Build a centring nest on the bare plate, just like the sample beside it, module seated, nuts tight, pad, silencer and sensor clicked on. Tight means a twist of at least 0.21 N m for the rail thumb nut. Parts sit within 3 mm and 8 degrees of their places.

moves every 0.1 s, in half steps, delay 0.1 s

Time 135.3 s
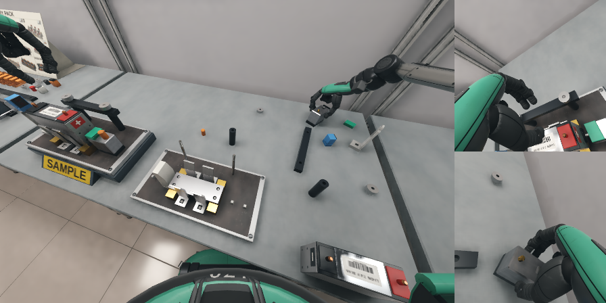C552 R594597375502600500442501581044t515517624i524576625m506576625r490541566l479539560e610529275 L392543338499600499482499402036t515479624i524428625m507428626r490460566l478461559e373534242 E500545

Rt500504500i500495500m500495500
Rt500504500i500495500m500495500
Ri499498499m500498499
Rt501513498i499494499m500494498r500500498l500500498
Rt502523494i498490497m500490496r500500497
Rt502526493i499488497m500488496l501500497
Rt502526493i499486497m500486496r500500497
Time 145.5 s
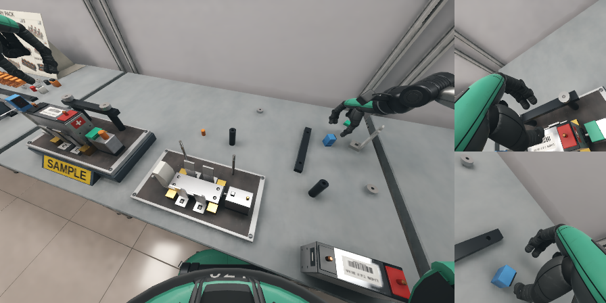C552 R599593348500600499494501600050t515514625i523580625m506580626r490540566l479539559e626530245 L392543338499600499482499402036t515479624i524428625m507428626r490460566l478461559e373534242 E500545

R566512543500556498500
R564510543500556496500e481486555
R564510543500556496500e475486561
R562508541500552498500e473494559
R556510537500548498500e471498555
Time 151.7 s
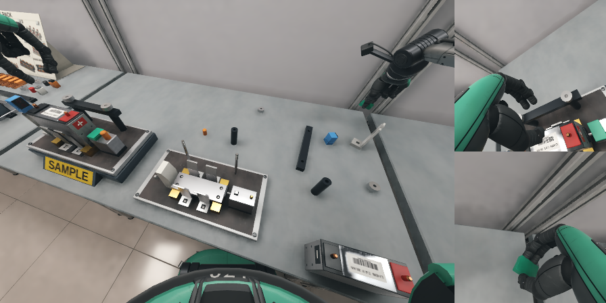C553 R629583369501600499575500566021t515529624i523565625m506564625r490543556l478542551e614522268 L392542338499600499482499402036t515479624i524428625m507428626r490460566l478461559e373534242 E500545

B495536485
B494541483
B493545481
B493549480
B492553478
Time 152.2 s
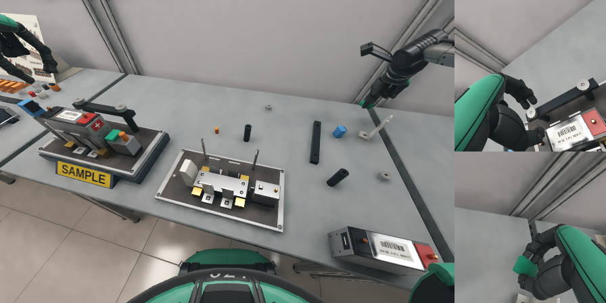C552 R629583369502600499575499566021t515529624i523565625m506564625r490543556l478542551e614522268 L392542338499600499482499402036t515479624i524428625m507428626r490460566l478461559e373534242 E500545

B492555477
B492557477
B492558477
B492558476
B492557476
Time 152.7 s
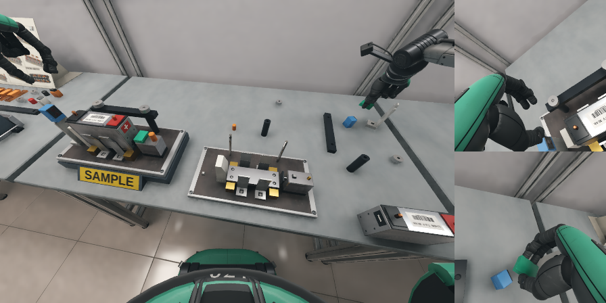C552 R629583369502600499575499566021t515529624i523565625m506564625r490543556l478542551e615522268 L392543338499600499482499402036t515479624i524428625m507428626r490460566l478461559e373534242 E500545

Rt500520494i499491498m500489496 B492556477
B493553478
B493551479
B493547480
B493543482
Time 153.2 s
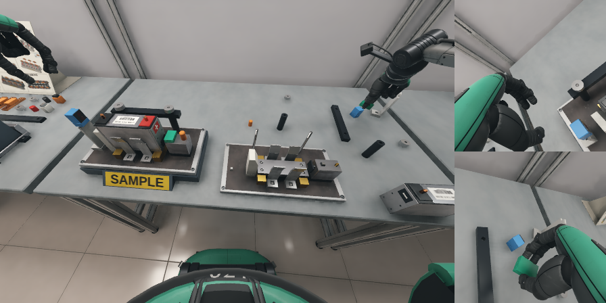C552 R629583369502600499575499566021t514529624i523565625m506564625r490543556l478542551e615522268 L392543338500600499482499402036t515479624i524428625m507428626r490460566l478461559e374534242 E500545

B494539484
B495534486
B496527489
R502502502 B497521492
B498515494
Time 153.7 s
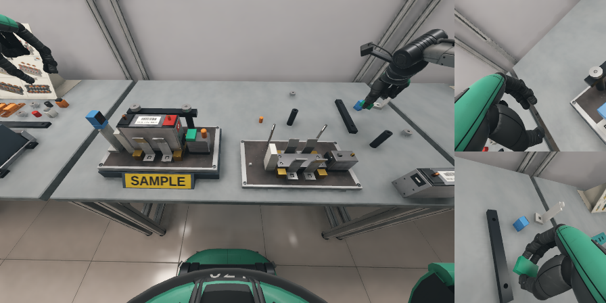C552 R630582369502600499575499566021t514529624i523564625m506564625r490543556l478542551e615522268 L392543338500600499482499402036t515479624i524428625m507428626r490460566l478461559e374534242 E500545

B499509496
hold
hold
Rt503520493
hold
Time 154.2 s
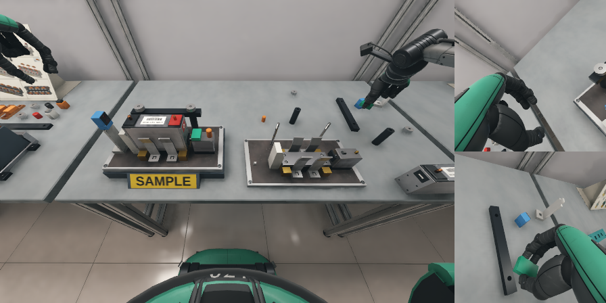C552 R629583369502600499575499566021t514529624i523564625m506564625r490543556l478542551e615522268 L392543338500600499482499402036t515479624i524428625m507428626r490460566l478461559e374534242 E500545

hold
R485496485500506500500
R472496469500512500500
R460494454500518500500
R449492440498522500500
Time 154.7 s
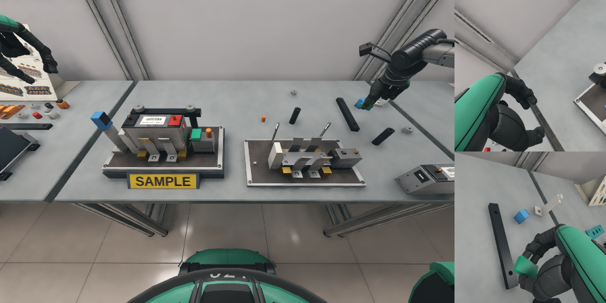C553 R627582366502600499578499562021t515529624i524565625m506564625r490543556l478542551e616522265 L392543338499600499482499402036t515479624i524428625m507428626r490460566l478461559e373534242 E500545

R439490433498526500500
R435490429498528500500
R432492425498528500500e507492480
R432490425498530500500
R432490425498530500500
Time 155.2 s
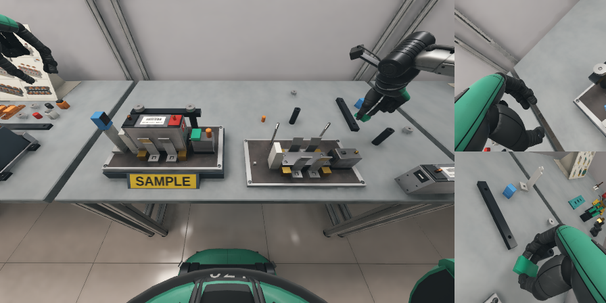C552 R613580350502600500590498544021t515529624i524565625m506564625r490543556l478542551e621521257 L392543338499600499482499402036t515479624i524428625m507428626r490460566l478461559e373534242 E500545

R434490425496530500500
R434492425496530500500
R434494427498528500500
R441500433498526500500
R449508444498524500500e494490510
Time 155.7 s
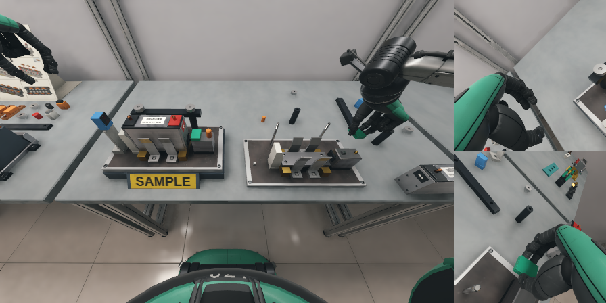C552 R595578327502600500599498516021t515529624i524565625m506564625r490543556l478542551e621521256 L392543338499600499482499402036t515479624i524428625m507428626r490460566l478461559e373534242 E500545

R464520462498516502500
R481524479498508502500t502519494m499488495
R492518490498504502500
hold
hold
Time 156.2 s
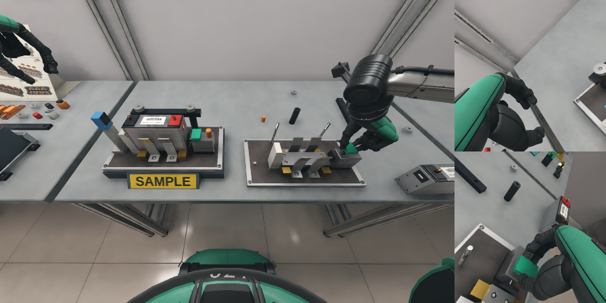C552 R587582317501600500600499503021t515529624i524565625m505564625r490543556l478542551e620521257 L392543338499600499482499402036t515479624i524428625m507428626r490460566l478461559e373534242 E500545

hold
R498500502500498498500
R498504502502498494500
R500508500
R500512500
